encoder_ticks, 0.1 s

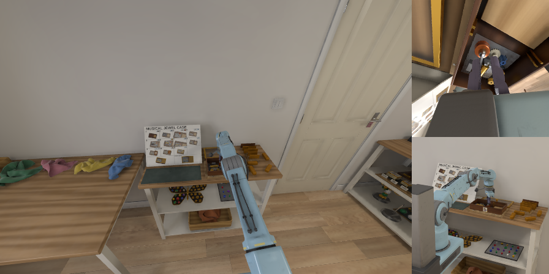R joints -3 75 -18 30 -6 86 21, 794 -12 867, 5 0 -100, -79 -61 -4, 17. Torso joints 525. Base. Camera 30 176 1535, 85 -8 -52, -10 -100 0
2011,2905,1840,2395,1976,3031,2288,17,525,0,0,2048

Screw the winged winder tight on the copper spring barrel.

2019,2893,1891,2414,1933,3008,2009,17,525,0,0,2048
